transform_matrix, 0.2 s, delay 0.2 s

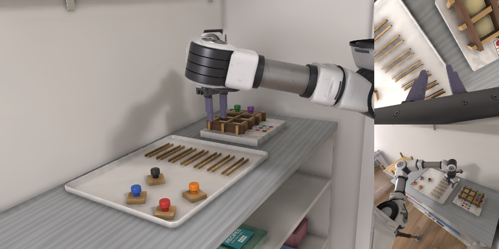R 694 -138 109, 0 0 -100, -44 -90 0, 38. Base. Camera 168 886 435, 50 -81 -29, -86 -51 -6
matrix: 0.899 -0.438 0.001 0.694 -0.438 -0.899 -0.003 -0.138 0.002 0.003 -1.000 0.109; gripper: 0.038
base: 0.000 0.000 0.000

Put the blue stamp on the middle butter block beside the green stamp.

matrix: 0.823 -0.569 0.004 0.699 -0.569 -0.823 0.004 -0.037 0.001 -0.005 -1.000 0.102
